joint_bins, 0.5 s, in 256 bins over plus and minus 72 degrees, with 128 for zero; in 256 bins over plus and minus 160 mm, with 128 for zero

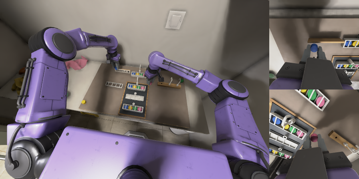R joints 82 23 93 87 -63 -108 55, 520 -44 90, 0 0 -100, 69 -72 0, 26. L joints 119 12 18 65 -7 -67 19, 628 243 91, 1 0 -100, -21 -98 0, 26. Torso joints 779. Base. Head 9 59. Camera 118 10 629, 51 8 -86, 15 -99 0

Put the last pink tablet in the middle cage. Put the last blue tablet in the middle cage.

126 126 125 153 126 127 124 63 139 129 130 153 118 139 118 62 128 128 128 128 128 128
